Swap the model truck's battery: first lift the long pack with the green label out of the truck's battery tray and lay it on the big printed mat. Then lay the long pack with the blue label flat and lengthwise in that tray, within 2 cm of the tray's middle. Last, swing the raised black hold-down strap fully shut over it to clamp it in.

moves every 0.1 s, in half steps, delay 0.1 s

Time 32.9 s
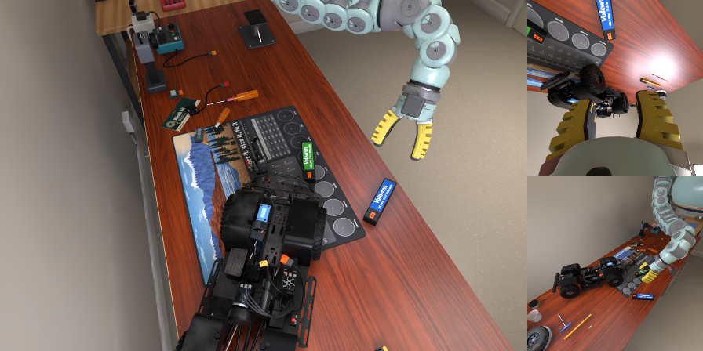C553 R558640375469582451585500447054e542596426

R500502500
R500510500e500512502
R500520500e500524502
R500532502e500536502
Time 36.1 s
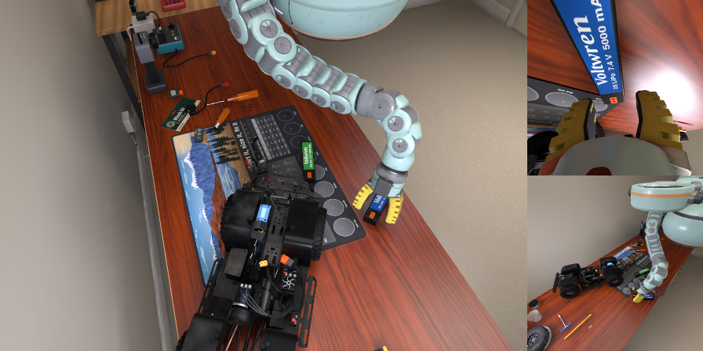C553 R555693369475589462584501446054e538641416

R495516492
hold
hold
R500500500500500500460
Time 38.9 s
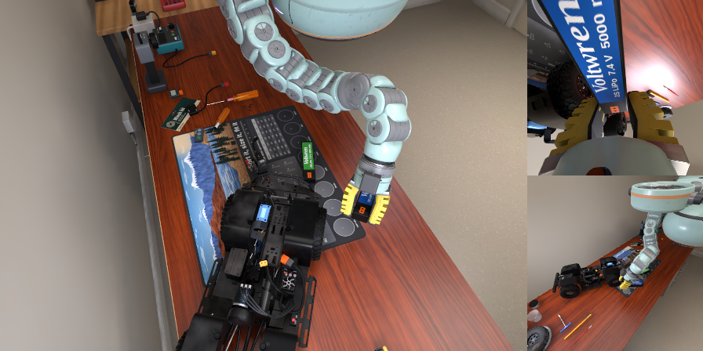C553 R539664351480586453591500459032e531634410

R405464453504482500500
R399476461508484499500
R398486467510486497500
R402494471510486497500
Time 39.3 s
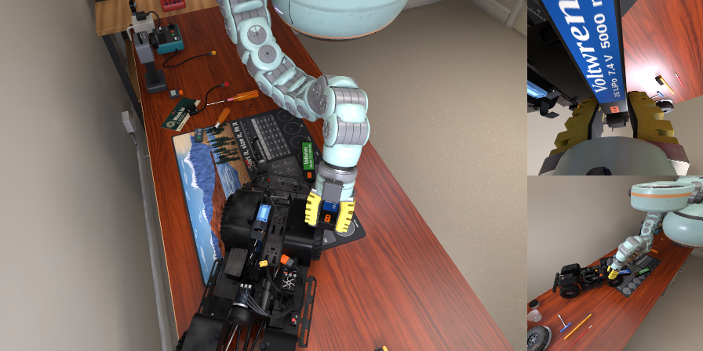C553 R522658343485587454595501470032e520632402

R419496478508488497500e446488474
R441498486508492497500e463482483
R473498492e480488493
Re492496495
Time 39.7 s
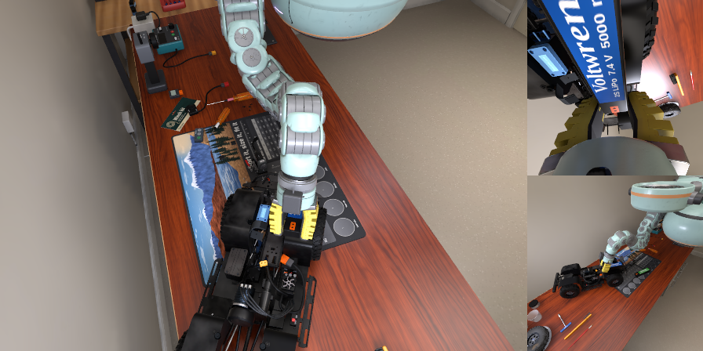C553 R504658339490591459598501478032e508631397

hold
hold
R500498500
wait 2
R495496492502498500500
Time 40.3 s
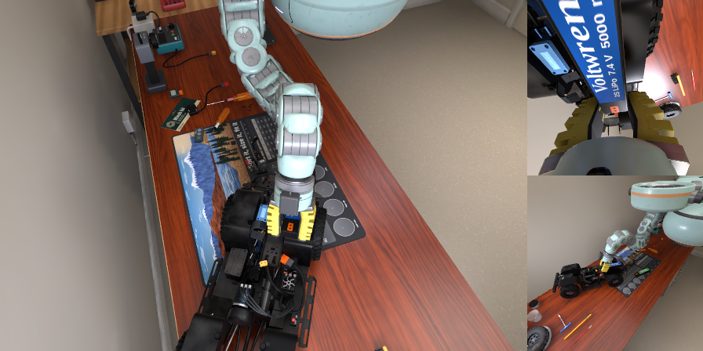C553 R503658339490591459598500478032e507630396

R487496483
R474496474
R466500471
R466504477
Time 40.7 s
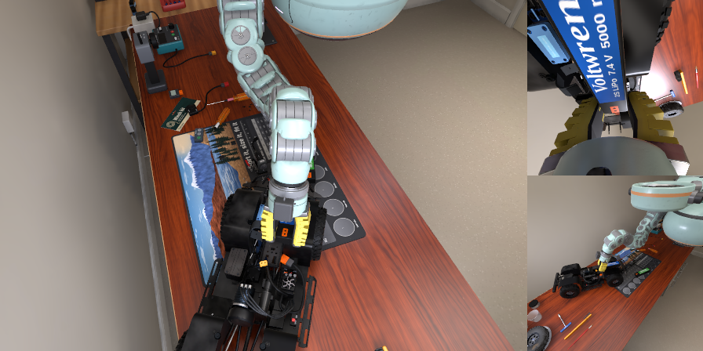C553 R500657335490591459598501479032e503629393

R471506486502500498500
R482512495
R490516499
R496522502500500498500
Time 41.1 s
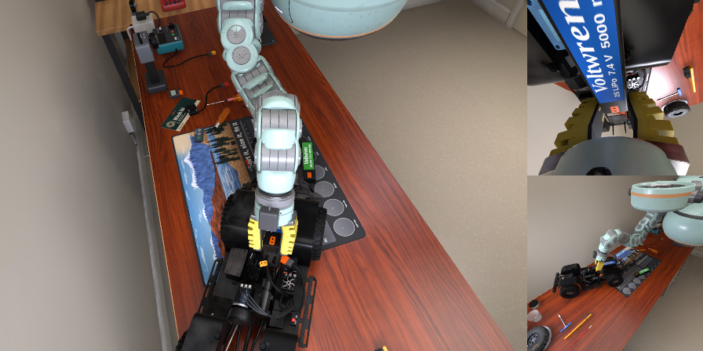C553 R494659332491591460598500479032e498629390

R498524500498500496500
R500526500496500494500
R500528500493500489500
R500524502493500487500
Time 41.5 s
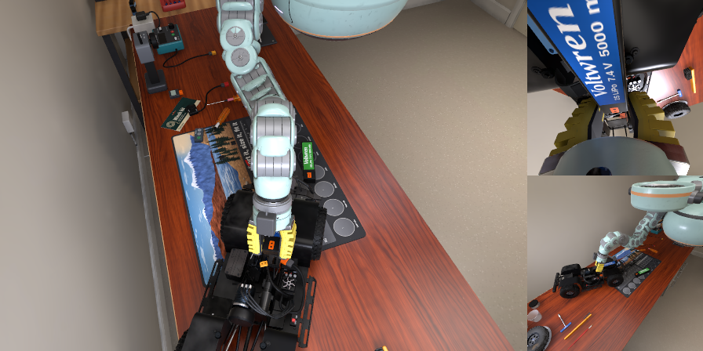C553 R494663332494591459598497479032e497632391

R502520502493500487500
R504514500
R502508500
R498504500
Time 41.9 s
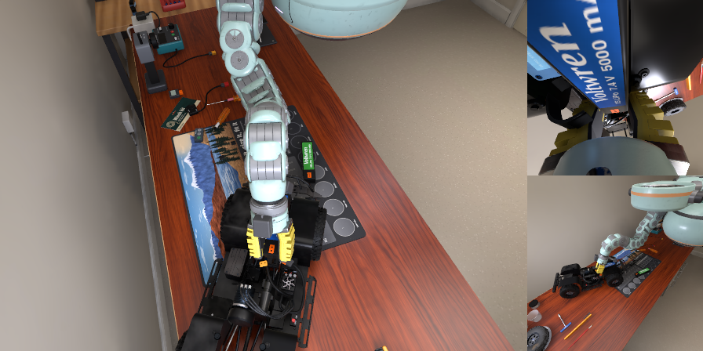C553 R494668332501589454597489480032e495637394

R496502504502500502500
R494500506504500504500
R494502506506500506500
R496504504505500508500
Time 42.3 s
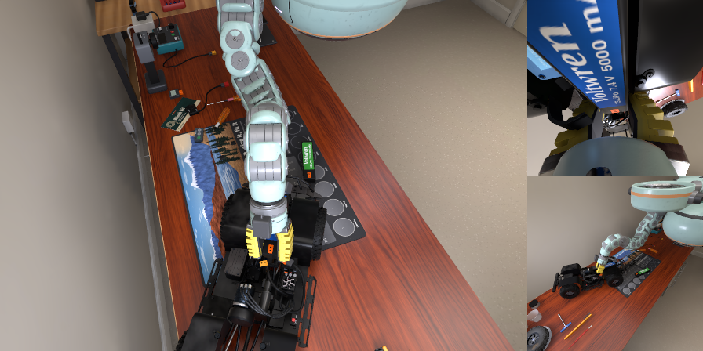C553 R493669333499589455597491480032e495638395

R498506502507500511500
R500508500507500511500
R500506498505502510500
R500504500e510490499
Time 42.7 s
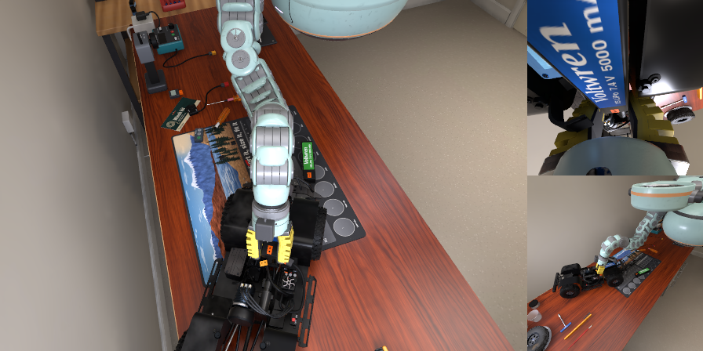C553 R493670333492591459598499479032e496637393

Re504492502
hold
hold
hold
R500498498498500500500
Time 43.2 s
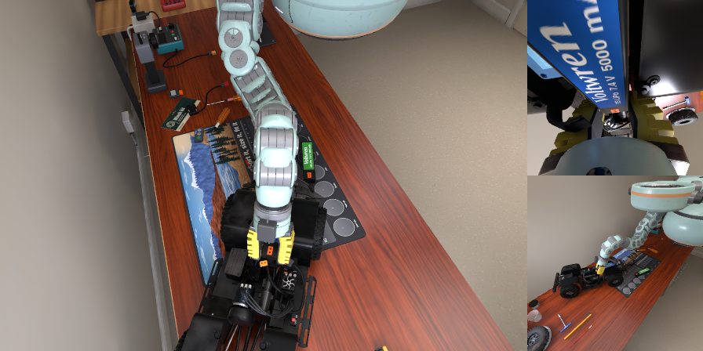C553 R493671333490591459598501479032e497636393

R502494496496500502500
R502494494492500501500
R502496496488500501510
R500500498
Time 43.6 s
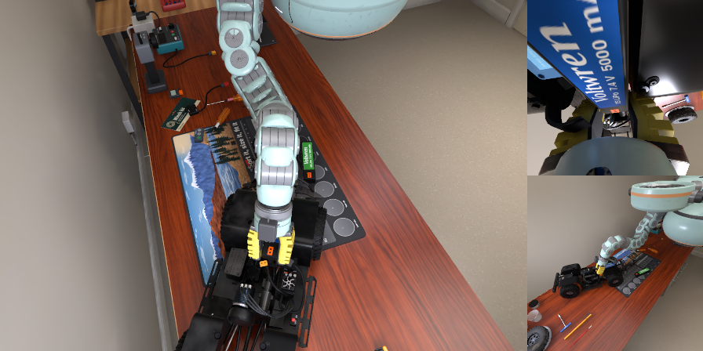C553 R493670332490590457598501479032e498636394

hold
hold
hold
hold
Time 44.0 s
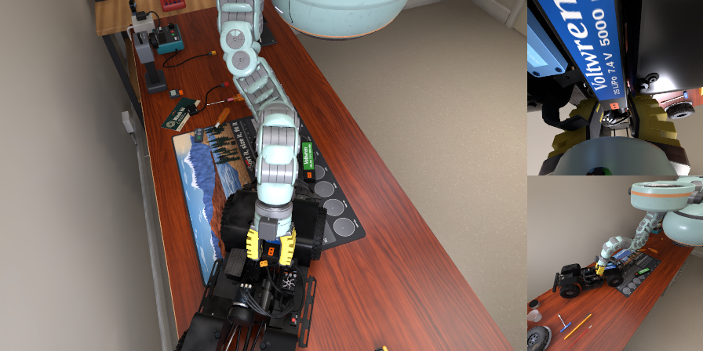C553 R493670332489588453598500479039e499638396

hold
hold
hold
R500500500500500500493
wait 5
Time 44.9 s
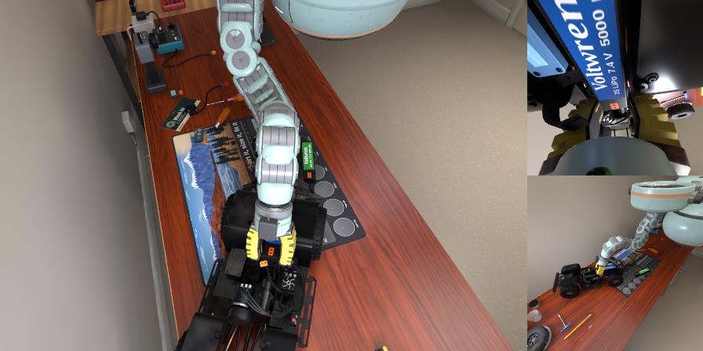C553 R493670332490588453598500479038e499638395

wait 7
R500500500500500500490
R500500500500500500490
R500500500500500500490
hold
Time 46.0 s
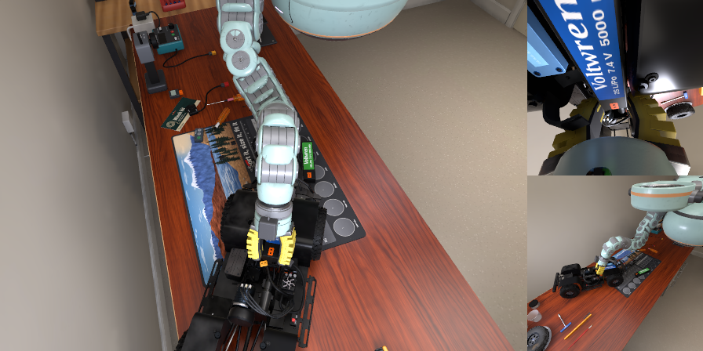C553 R493670332490588453598500479034e499638395

hold
R500500500500500500490
R500502500500500500490
R500502500500500502490
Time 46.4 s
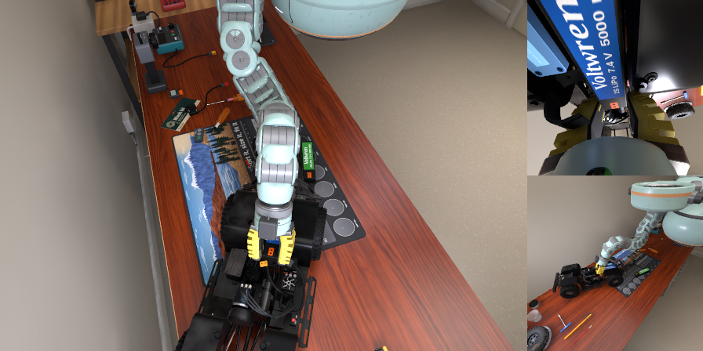C553 R493670332490588453598500479032e499638395

R498502500500500500490
R494502502500498498490
R492504501
hold
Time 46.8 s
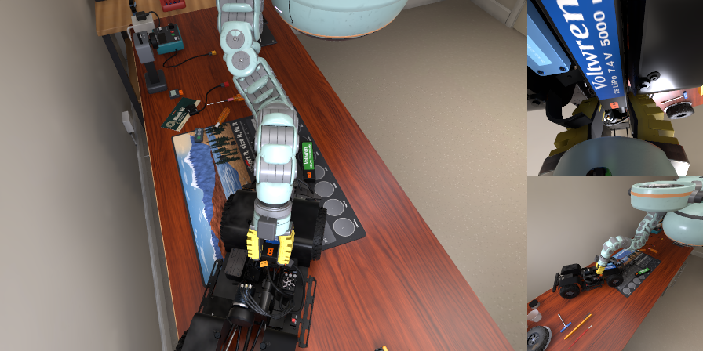C553 R493670332490588453598500479031e498638396

R496506502
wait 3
R496504502502500500500
hold
hold
R500500502500500500500
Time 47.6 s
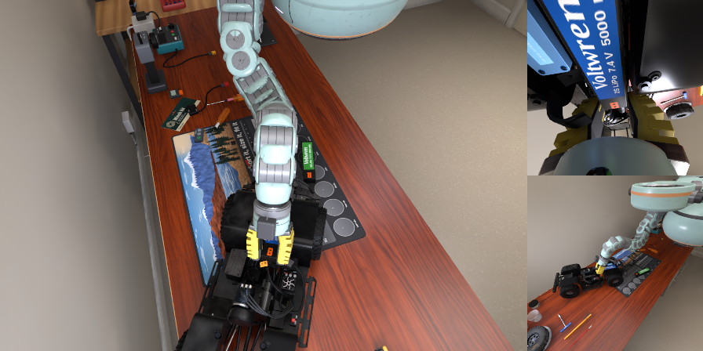C553 R493670332490588454598500479031e498638396

hold
hold
R498502500
R498502500500500500515
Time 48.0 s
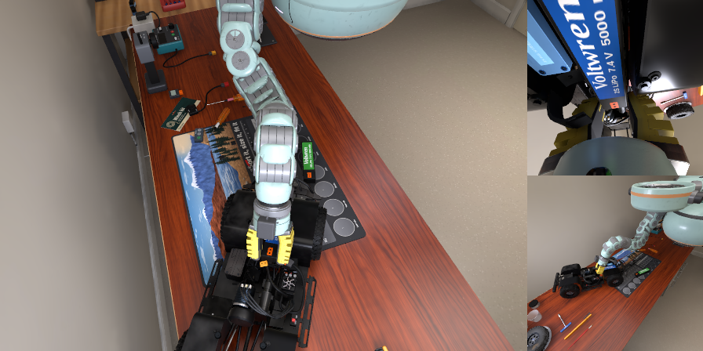C553 R493670332490588453598500479031e498638396

hold
hold
R500500500
hold
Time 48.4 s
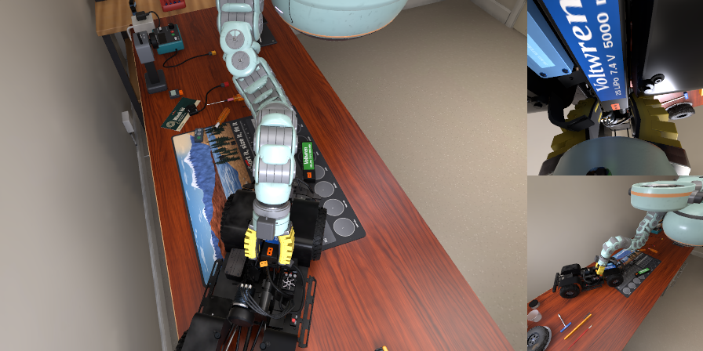C553 R492670332490588454598500479044e498638396

R502484502502500500500
R498466506506500500460
R483446517498500502460
R460436531486500503460
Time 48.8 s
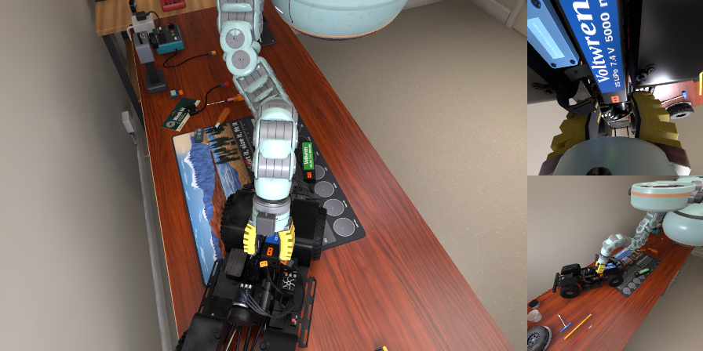C553 R492666333490589455598500479043e498636395

R436450548478500504500e524492556
R418474558477502506500e527492570
R432502551484504505460e522498560
R472528532
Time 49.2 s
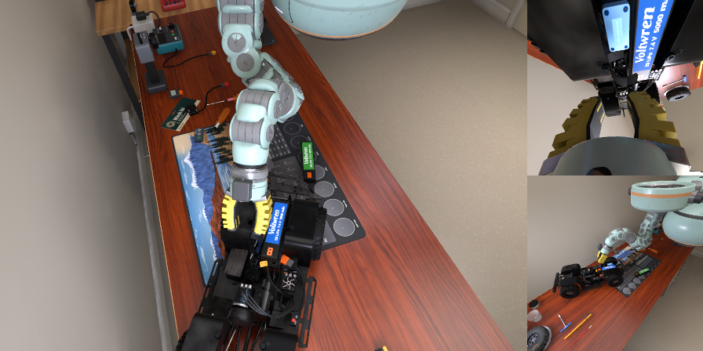C553 R480656343488581442598500479030e502634404

R520524503502500502500
R543512493508500503500
R547510491508500507500
R543514493505500508500
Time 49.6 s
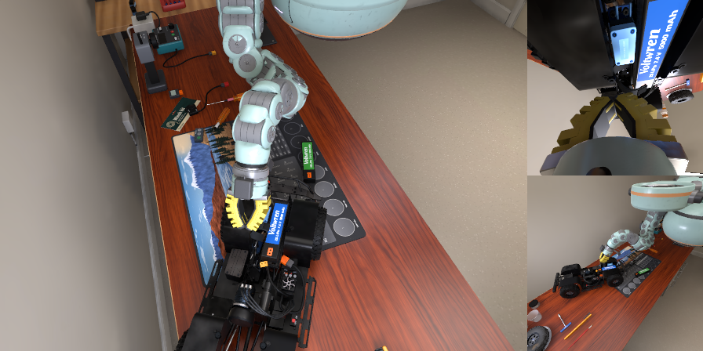C553 R484660344487582444598502479000e505635408

R534522494503500510500
R528526496503500512500
R520528497503502510500
R514528501
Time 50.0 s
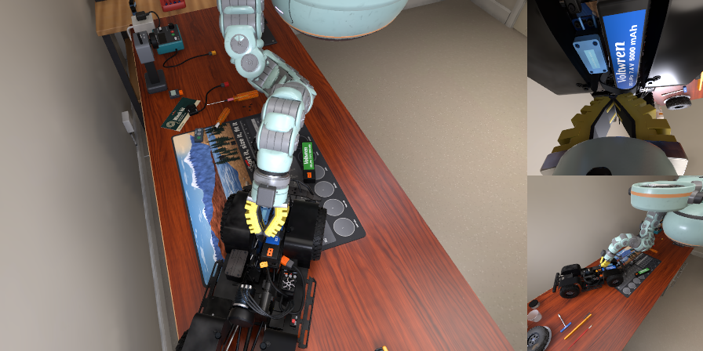C553 R491663342481581445597508479000e509636409

R506524502504500504500
hold
hold
hold
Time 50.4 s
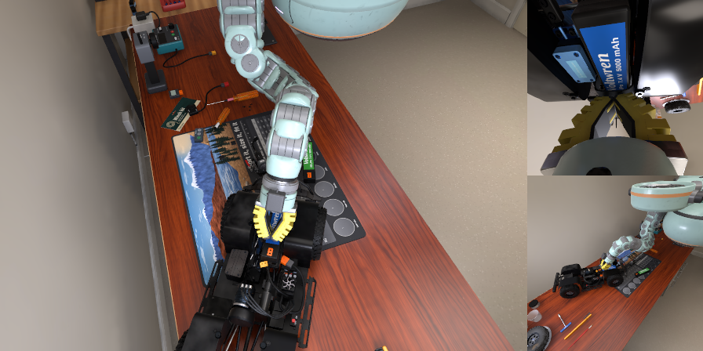C553 R494666342480582446597510479000e510638409

R490512505
R492518505
R493524508
R495530510
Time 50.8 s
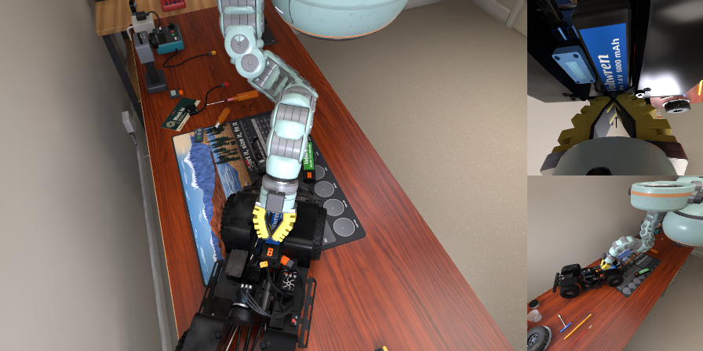C553 R494666341480581445597510479000e510638409

R497534512
R499540512
hold
hold
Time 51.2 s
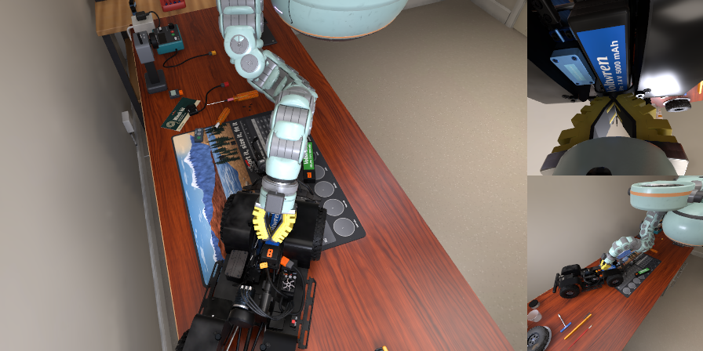C553 R494667341481581444597509478000e511639410

hold
R499524512
R497512508508500505500
R494500500510500505500
R492492493510500503500
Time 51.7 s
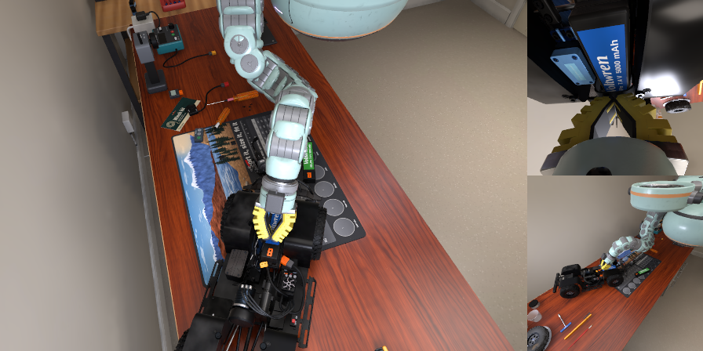C553 R494667342481582446597509479000e510638409

R489494487510502501500
R489502487510502501500
R490510493
R494518502
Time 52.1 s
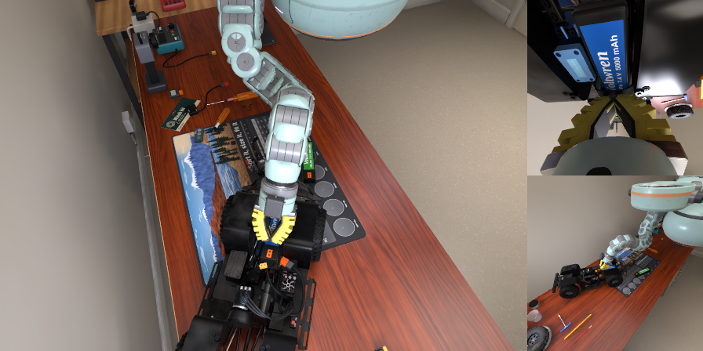C553 R494665340481586452597510479000e507635403

R496522506
R497524508
R499528508
R499532510
